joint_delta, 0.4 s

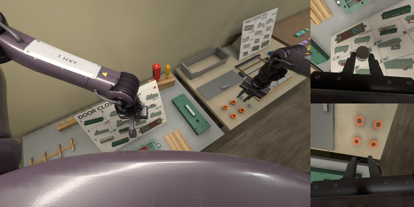R joints 91 63 -115 70 -67 8 -36, 496 -491 179, 0 0 -100, -71 -71 -1, 26. L joints 105 24 -122 128 -64 -18 9, 362 84 220, 23 0 -97, 0 100 0, 30. Torso joints 925. Base. Head 0 60. Camera 123 -2 769, 50 0 -87, 0 -100 0

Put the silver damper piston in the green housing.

L451464441544566312396471 B500500500 E500500
